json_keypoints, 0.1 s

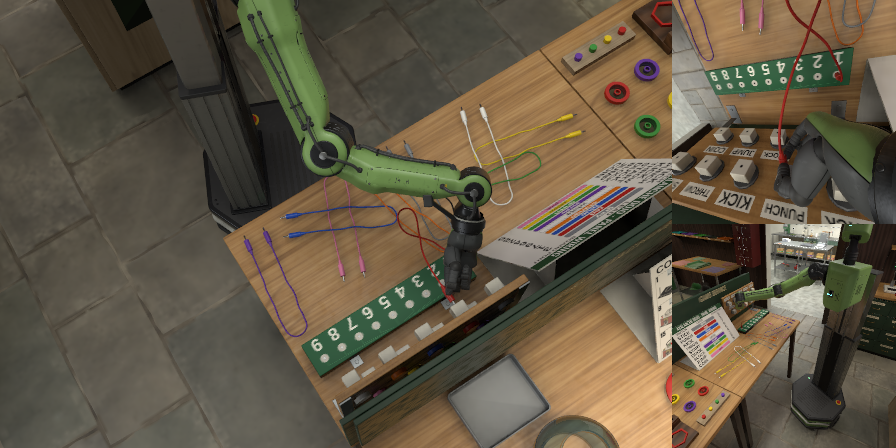R 332 -731 1044, -33 -94 -4, 4 3 -100, 1, tips 17 35 107, 19 57 108, 7 45 62, -10 43 56. Base. Camera 136 -1114 2512, 0 36 -93, 99 -15 -6
{"arm": {"points": [371.7, -617.4, 1048.6, 331.7, -730.9, 1054.3, 332.5, -730.2, 1033.4], "thumb": [17.2, 34.9, 106.8], "index": [18.6, 57.0, 107.9], "middle": [6.8, 44.9, 62.3], "ring": [-10.0, 42.9, 55.6]}, "base": [0.0, 0.0, 0.000]}

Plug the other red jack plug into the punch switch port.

{"arm": {"points": [372.0, -618.3, 1048.8, 332.1, -731.8, 1054.3, 332.8, -731.3, 1034.3], "thumb": [20.2, 56.0, 92.8], "index": [22.6, 38.0, 93.9], "middle": [6.8, 44.9, 62.2], "ring": [-10.0, 42.8, 56.0]}}
